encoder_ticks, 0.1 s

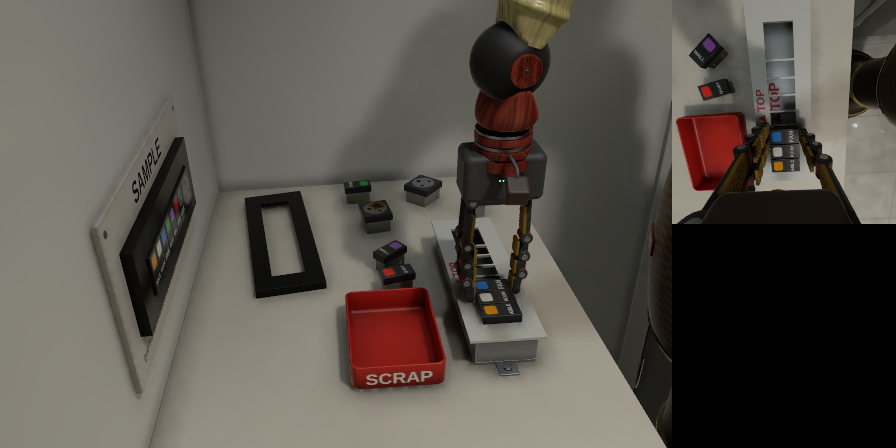R joints -34 14 37 108 0 21 101, 398 253 67, 0 0 -100, -92 -40 0, 46. Torso joints 259. Camera 301 942 544, 35 -79 -50, -92 -38 -5
1656,2202,2474,3273,2046,2286,3201,46,259

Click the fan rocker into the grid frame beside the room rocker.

1655,2203,2473,3272,2046,2288,3202,60,259
